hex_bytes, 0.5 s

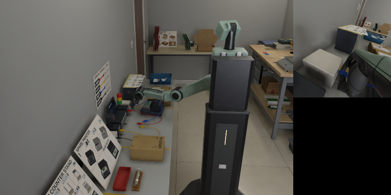R -167 1029 2146, -38 93 4, 5 -2 100, 3, tips 19 39 129, 24 69 131, 8 54 75, -14 52 67. Base. Camera 1059, -1 40 92, 100 3 0

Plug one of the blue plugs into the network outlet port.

7947FD7EA800800800FED7EC8067F88008008008008008008008008007FF800804
